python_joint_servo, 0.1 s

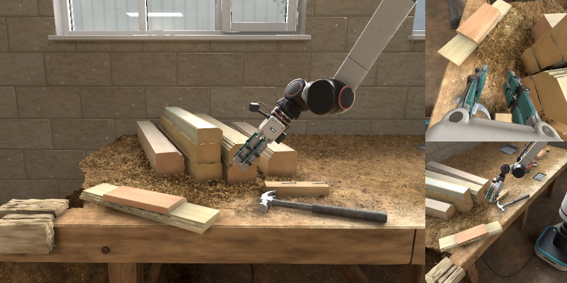R joints 59 54 147 33 66 121, 528 -578 931, 64 -8 -77, -12 -99 0, 46. Torso joints 198. Camera 613 298 1167, 1 -98 -20, -100 -1 0
arm.servo_j([1.026, 0.948, 2.563, 0.582, 1.158, 2.113])
arm.gripper.move(0.046)
torso.move(0.198)

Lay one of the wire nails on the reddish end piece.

arm.servo_j([1.102, 0.939, 2.554, 0.584, 1.256, 2.018])
arm.gripper.move(0.040)
